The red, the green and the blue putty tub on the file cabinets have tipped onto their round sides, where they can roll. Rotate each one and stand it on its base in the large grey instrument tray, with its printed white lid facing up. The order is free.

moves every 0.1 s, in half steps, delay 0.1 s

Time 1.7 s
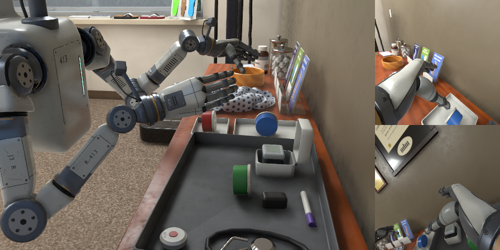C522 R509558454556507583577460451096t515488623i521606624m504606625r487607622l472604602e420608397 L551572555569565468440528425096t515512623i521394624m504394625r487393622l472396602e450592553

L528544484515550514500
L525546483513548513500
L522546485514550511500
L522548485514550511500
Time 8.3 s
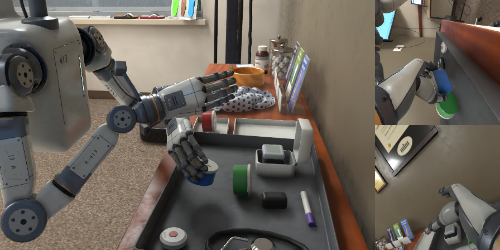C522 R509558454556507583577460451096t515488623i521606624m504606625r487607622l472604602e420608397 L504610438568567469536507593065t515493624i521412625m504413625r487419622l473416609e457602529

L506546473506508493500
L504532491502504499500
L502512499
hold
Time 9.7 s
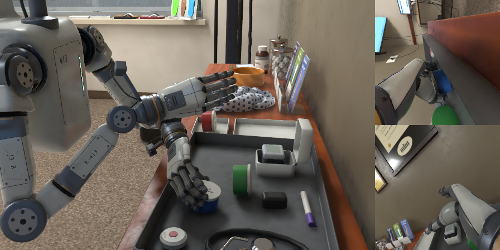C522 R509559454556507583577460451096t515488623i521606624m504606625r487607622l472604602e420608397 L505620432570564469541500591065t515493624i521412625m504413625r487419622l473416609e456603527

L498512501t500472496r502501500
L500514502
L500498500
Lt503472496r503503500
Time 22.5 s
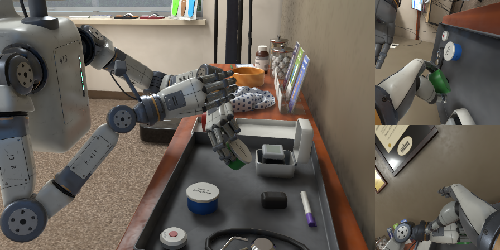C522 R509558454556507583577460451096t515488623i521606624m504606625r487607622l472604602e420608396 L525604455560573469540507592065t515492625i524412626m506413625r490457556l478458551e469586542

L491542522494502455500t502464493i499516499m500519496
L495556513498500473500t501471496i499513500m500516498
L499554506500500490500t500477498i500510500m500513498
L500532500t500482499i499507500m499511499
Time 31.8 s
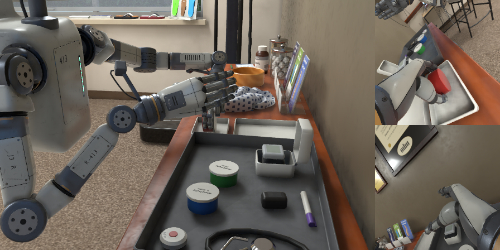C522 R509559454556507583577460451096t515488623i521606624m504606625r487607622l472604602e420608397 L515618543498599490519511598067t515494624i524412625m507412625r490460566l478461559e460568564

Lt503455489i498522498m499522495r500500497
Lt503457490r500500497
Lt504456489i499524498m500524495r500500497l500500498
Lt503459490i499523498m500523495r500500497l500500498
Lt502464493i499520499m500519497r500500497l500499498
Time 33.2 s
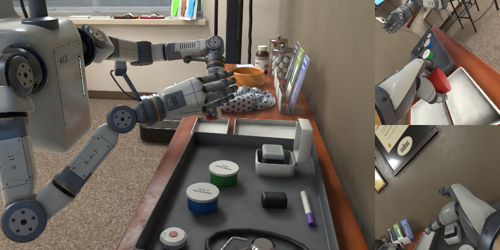C522 R509559454556507583577460451096t515488623i521606624m504606625r487607622l472604602e420608397 L519602530520597485526509596064t515492624i523413625m506414625r490458556l478458551e455562569

L513480411488510454500t503457490i499522498
L511496410488510454500t502462492i499520498m500520496
L510512408486510454500t501468494i499517499m500516497r500499499
L505526411486508454500t501473496i499514499m500514498
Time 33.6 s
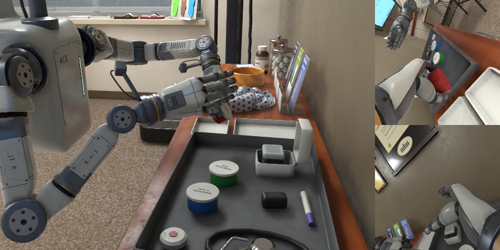C522 R509558454556507583577460451096t515488623i521606624m504606625r487607622l472604602e420608397 L523598511549584476536506593064t515492625i524413625m507413625r490458556l478458551e451565570

L502536414488506454500t501477497i499511499m500511498e483534494
L500546424489504458500t501480499i499510500m500510499e484540488
L500552440492504465500t500482499i499509500m500509499
L498558465495502478500i499509500
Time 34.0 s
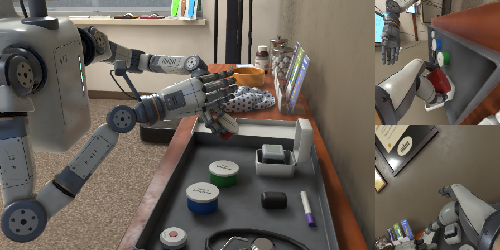C522 R509558454556507583577460451096t515488623i521606624m504606625r487607622l472604602e420607397 L524606493571563468540501591065t515493624i524412625m507413625r490457556l478458551e448573567

L499556485t501475497i499512500m499513498
L499536496t502463493i499518499m499518497
L500514500t503457490i498522498m499522495
hold
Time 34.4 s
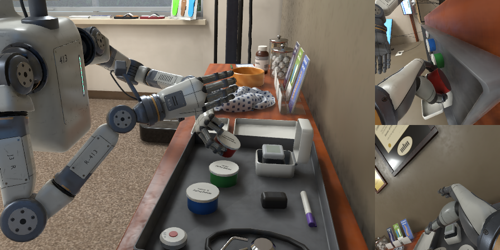C522 R509559454556507583577460451096t515488623i521606624m504606625r487607622l472604602e419608397 L524615490575558467541500591064t515492624i524413625m507413625r490457556l478458551e446578565

Lt502459491
Lt502464493i499519498m500519496
L498502501t501470495i499516499m500516497
L496506501t500475496i499513499m500513498
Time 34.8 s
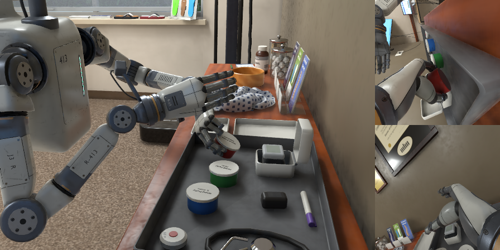C522 R509559454556507583577460451096t515488623i521606624m504606625r487607622l472604602e420608397 L524615490574558467541500591064t516492624i523413625m507413625r490457556l478458551e446578565

L495508503t500478498i499511500m499511499
L495508503t500480498i499510500m499510499
L495508503t500481499i500509500
L493508503t500479498i500511500m500511498
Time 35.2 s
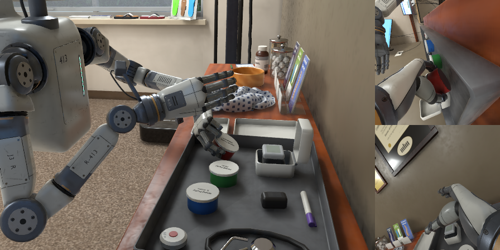C522 R509559454556507583577460451096t515488623i521606624m504606625r487607622l472604602e420608397 L523617490575558467541500591065t515493624i523412625m506413625r490457556l478458551e445579565

L493506503t501475497i499512499m500513498
L493506503t501474497i499513499
L493506503
L491504504
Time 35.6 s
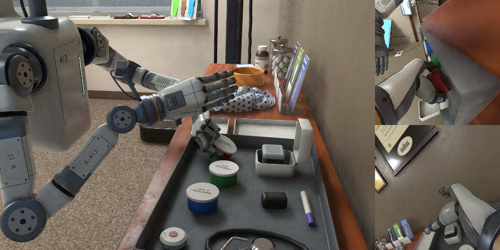C522 R509558454556507583577460451096t515488623i521606624m504606625r487607622l472604602e420608397 L521618491575558467541500591065t515493624i523413625m507413625r490457556l478458551e444579566

L491506504
L491508504500500500500
L493508504
L493508504
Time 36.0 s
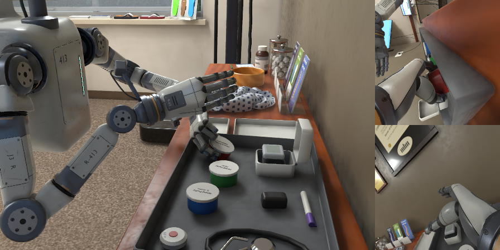C522 R509558454556507583577460451096t515488623i521606624m504606625r487607622l472604602e420608397 L520620492575557467541500591064t514493624i523413625m506413625r490457556l478458551e442578566

L491508502
L491508502500500500500
L493510503
L498510501
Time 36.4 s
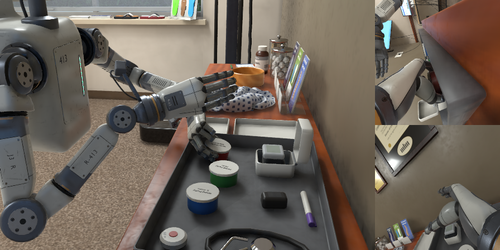C522 R509559454556507583577460451096t515488623i521606624m504606625r487607622l472604602e419608397 L518621492575557467541500591064t513492624i523413625m506414625r490457556l478458551e441578567

L500512500t505474497
L500512500
L500514500
L500516500
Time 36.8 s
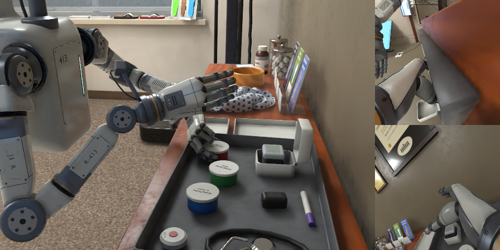C522 R509558454556507583577460451096t515488623i521606624m504606625r487607622l472604602e419607397 L518622492575556466541500591063t513492624i523413625m506414625r490457556l478458551e440580566

L500498500
hold
hold
hold
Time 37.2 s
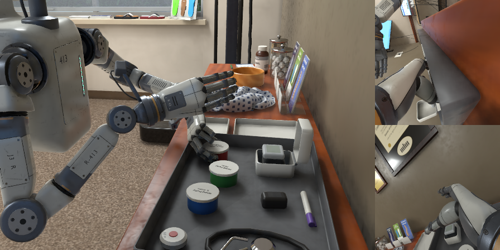C522 R509559454556507583577460451096t515488623i521606624m504606625r487607622l472604602e419608397 L518622492575557467541500591063t514492624i523413625m506415625r490457556l478458551e440579566

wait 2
Lt502487499i499507500m500506499
Lt499500500i500501500m500501500
Lt500502500i500498500m500498500
Lt500504500i500496500m500496500
Lt501509500i500491500m500490500r500501502l500501501
Lr500503503l501503503
Lt501505500i500497500m500495500r500501505l501502505
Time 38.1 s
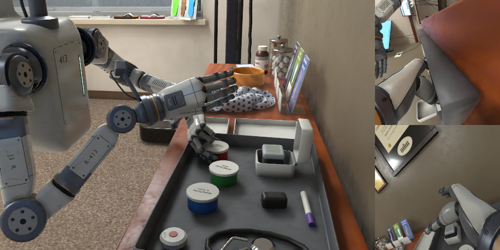C522 R509558454556507583577460451096t515488623i521606624m504606625r487607622l472604602e420608397 L518622492575557467541500591078t515499624i523405625m506407625r490458557l478459551e441579566

Lr500501503l500501504
Lt500499500i500502500r500499505
Lr500501505l500500502
hold
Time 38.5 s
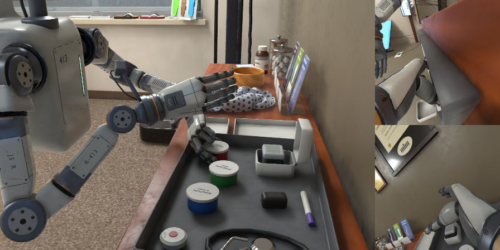C522 R509558454556507583577460451096t515488623i521606624m504606625r487607622l472604602e420608397 L518622492575557467541500591082t515502624i523405625m506404625r490459562l478461556e441579566

Lr500500502l501500502
Lr500500501
L498488501t500511499i500492500m500489500l500500502
L493466504
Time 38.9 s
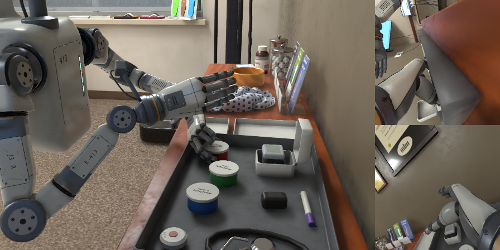C522 R509559454556507583577460451096t515488623i521606624m504606625r487607622l472604602e420608397 L518621492575557467541500591086t515504624i524403625m506402626r490460566l479461558e441579567

L490442508l500500501
L489424510i500496499
L496418524
L507420541
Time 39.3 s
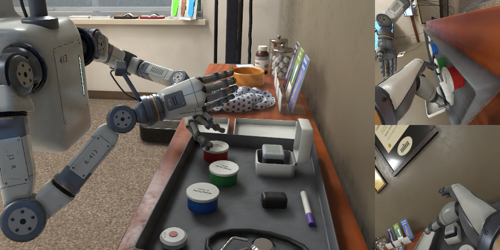C522 R509558454556507583577460451096t515488623i521606624m504606625r487607622l472604602e420608397 L516606496575557467541500591096t515512623i524395624m506394625r490460566l478461559e440567572

L516428553e493440519
L521440560e493454513
L519452558
L515464551
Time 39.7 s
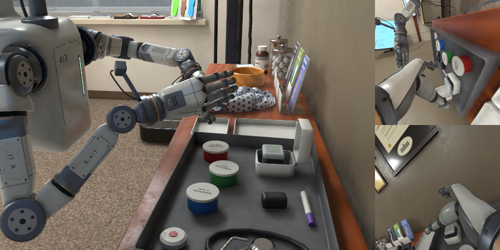C522 R509559454556507583577460451096t515488623i521606624m504606625r487607622l472604602e419607397 L520593507575557466541500591096t515512623i524394624m506394625r490460566l478461559e438558575

L512476536
L507490516
hold
hold
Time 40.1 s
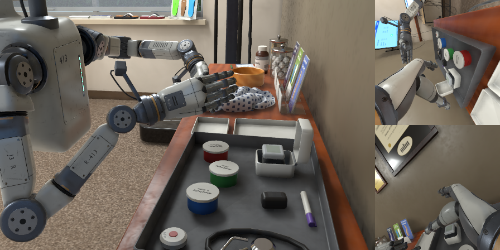C522 R509558454556507583577460451096t515488623i521606624m504606625r487607622l472604602e419607397 L521590512575557467541500591096t515512623i524394624m506394625r490460566l478461559e437559575

hold
hold
hold
hold
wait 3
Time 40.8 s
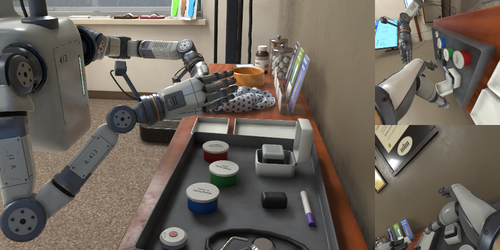C522 R509558454556507583577460451096t515488623i521606624m504606625r487607622l472604602e419607397 L521590512575557467541500591096t515512623i524394624m506394625r490460566l478461559e437559575

hold
hold
hold
hold
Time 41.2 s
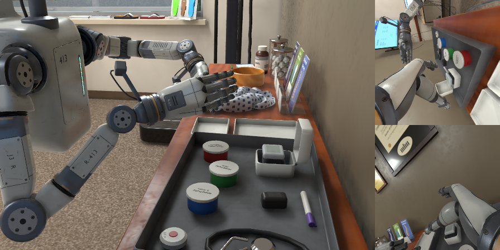C522 R509558454556507583577460451096t515488623i521606624m504606625r487607622l472604602e419607397 L521590512575557467541500591096t515512623i524394624m506394625r490460566l478461559e437559575

hold
hold
hold
hold
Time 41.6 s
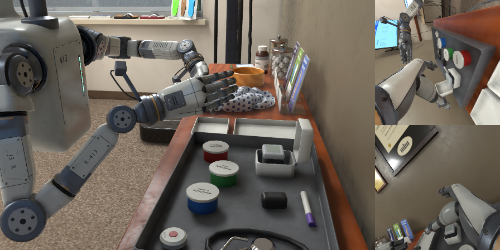C522 R509558454556507583577460451096t515488623i521606624m504606625r487607622l472604602e419607397 L521590512575557467541500591096t515512623i524394624m506394625r490460566l478461559e437559575

done
